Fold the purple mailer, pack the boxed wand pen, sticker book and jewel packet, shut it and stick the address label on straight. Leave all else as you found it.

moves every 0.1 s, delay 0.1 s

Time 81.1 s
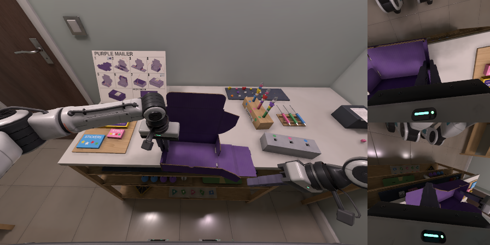C548 R553626285439577517422438506000e636534226 L478626323500599510400499507009e406556292 E500548

R459518505
R472511509 L500501500
R491504505500501500500
hold
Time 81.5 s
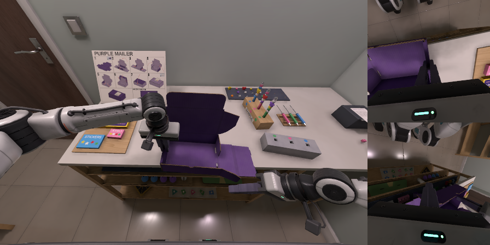C548 R540632285437576516424436506000e635546232 L478626323500599510400499507009e406556292 E500548

hold
hold
R500500500
R507500508
R519500524
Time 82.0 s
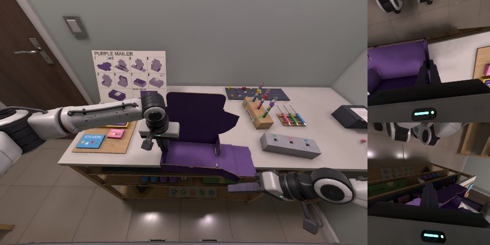C548 R541631285437576517424435506000e635545232 L478626323500599510400499507009e406556292 E500548

R522499534500500499500
R514498534499499498500
R504497532498499497500
R496497532497499497500e492518526
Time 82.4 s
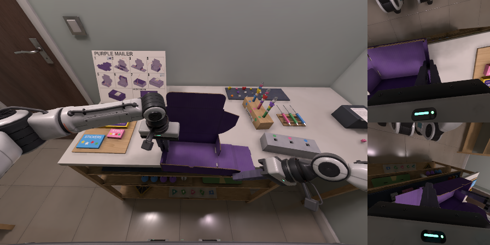C548 R548631299438577515423437506000e634550237 L478626323500599510400500507009e406556292 E500548

R487498531498498496500
R479498528498498496500
R473499521497499496500
R471500514497498495500
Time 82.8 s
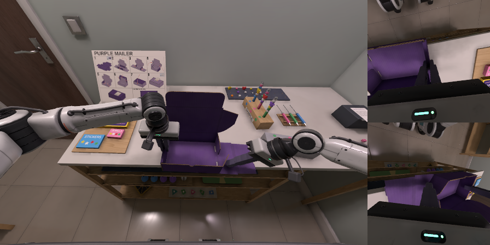C548 R541630311442581510419442506000e627559251 L478625323500599511400499506009e406556292 E500548

R470501505496497494500
R470501499495497494500
R470502491495498493500
R472503483495498493500
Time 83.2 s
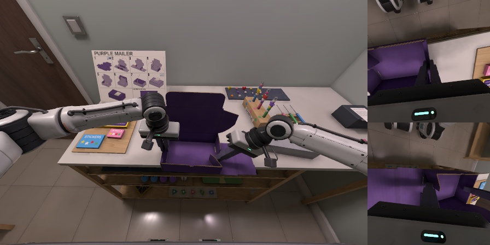C548 R528630312450586502414450507000e618565265 L478625323500599511400499507009e406556292 E500548

R479502481495498494500
R489501487497498496500
R496501493
R499501497
